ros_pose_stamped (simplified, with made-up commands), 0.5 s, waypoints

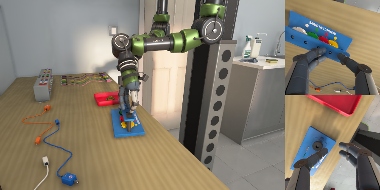R 372 38 93, -5 -3 -100, -89 -46 5, 27, tips 0 -20 144, 12 24 147, -12 25 147. L 436 201 92, 1 -5 -100, -13 99 -5, 28, tips 0 20 144, 12 -24 147, -12 -25 147. Base. Camera 649 807 374, -38 -86 -33, -92 40 2
right_pose: {position: {x: 0.3720, y: 0.0383, z: 0.0928}, orientation: {x: 0.854, y: -0.520, z: -0.013, w: 0.023}}
right_gripper: {position: 0.0273}
right_thumb: {thumb_x: 0.0000, thumb_y: -0.0200, thumb_z: 0.1439}
right_index: {index_x: 0.0115, index_y: 0.0244, index_z: 0.1468}
right_middle: {middle_x: -0.0115, middle_y: 0.0246, middle_z: 0.1466}
left_pose: {position: {x: 0.4365, y: 0.2009, z: 0.0923}, orientation: {x: -0.064, y: 0.998, z: -0.025, w: 0.003}}
left_gripper: {position: 0.0278}
left_thumb: {thumb_x: 0.0000, thumb_y: 0.0205, thumb_z: 0.1438}
left_index: {index_x: 0.0115, index_y: -0.0242, index_z: 0.1466}
left_middle: {middle_x: -0.0115, middle_y: -0.0247, middle_z: 0.1467}
base: {forward: 0.0000, left: 0.0000, turn_left: 0.000}

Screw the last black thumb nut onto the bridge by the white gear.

right_pose: {position: {x: 0.4034, y: 0.0429, z: 0.0918}, orientation: {x: 0.864, y: -0.504, z: -0.011, w: 0.021}}
right_gripper: {position: 0.0385}
right_thumb: {thumb_x: 0.0000, thumb_y: -0.0319, thumb_z: 0.1465}
right_index: {index_x: 0.0115, index_y: 0.0252, index_z: 0.1467}
right_middle: {middle_x: -0.0115, middle_y: 0.0255, middle_z: 0.1466}
left_pose: {position: {x: 0.4453, y: 0.2338, z: 0.0905}, orientation: {x: -0.204, y: 0.979, z: -0.024, w: 0.006}}
left_gripper: {position: 0.0363}
left_thumb: {thumb_x: 0.0000, thumb_y: 0.0286, thumb_z: 0.1467}
left_index: {index_x: 0.0115, index_y: -0.0243, index_z: 0.1465}
left_middle: {middle_x: -0.0115, middle_y: -0.0248, middle_z: 0.1466}
base: {forward: 0.0002, left: 0.0004, turn_left: 0.000}
